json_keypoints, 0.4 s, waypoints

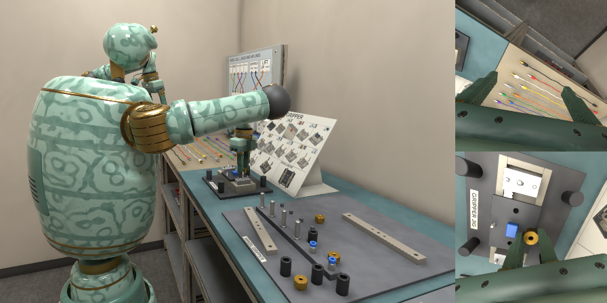R 510 -110 68, 0 0 -100, 99 13 0, 24. L 378 298 273, 21 0 -98, -1 100 0, 110. Base. Camera -214 -864 388, 63 74 -24, 76 -65 0
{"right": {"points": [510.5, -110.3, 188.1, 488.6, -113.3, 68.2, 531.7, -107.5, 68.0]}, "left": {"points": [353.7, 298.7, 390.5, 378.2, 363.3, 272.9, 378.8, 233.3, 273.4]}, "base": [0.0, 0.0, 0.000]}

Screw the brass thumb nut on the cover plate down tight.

{"right": {"points": [511.6, -108.9, 188.6, 503.2, -102.7, 68.6, 518.4, -116.2, 68.5]}, "left": {"points": [353.5, 298.9, 390.6, 378.1, 363.6, 272.9, 378.7, 233.6, 273.4]}}
